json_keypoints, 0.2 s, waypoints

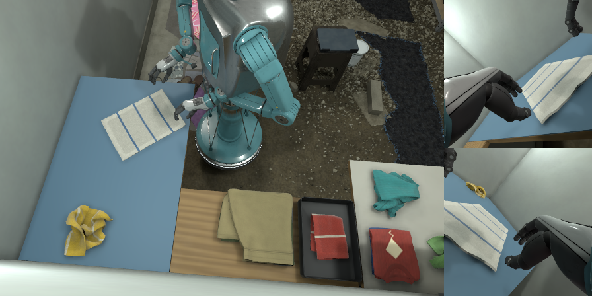R 348 -119 81, 52 13 -85, 83 19 53, 40, tips 15 19 124, 21 75 126, 4 74 125. L 303 112 83, 53 -1 -85, -85 3 -53, 40, tips 15 -19 125, 21 -74 126, 4 -74 126. Base. Camera 399 779 1213, -17 -37 -92, -93 37 2
{"right": {"points": [286.5, -135.2, 182.1, 323.6, -124.6, 64.6, 373.2, -113.4, 96.6], "thumb": [15.3, 19.4, 124.4], "index": [21.0, 74.6, 125.7], "middle": [4.1, 74.5, 125.3]}, "left": {"points": [239.7, 112.9, 184.9, 278.1, 112.9, 67.3, 328.9, 110.8, 99.3], "thumb": [15.1, -19.1, 124.8], "index": [20.8, -74.3, 125.8], "middle": [4.0, -74.2, 125.5]}, "base": [0.0, 0.0, 0.000]}

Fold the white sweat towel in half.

{"right": {"points": [291.4, -122.5, 196.6, 320.5, -117.7, 76.4, 373.5, -111.8, 104.6], "thumb": [15.2, 19.4, 124.4], "index": [21.0, 74.5, 125.8], "middle": [4.5, 75.0, 124.8]}, "left": {"points": [253.6, 115.4, 201.2, 283.3, 114.5, 81.1, 336.1, 109.5, 109.1], "thumb": [15.1, -18.5, 125.1], "middle": [4.0, -74.1, 125.5]}, "base": [0.3, 0.5, 0.000]}
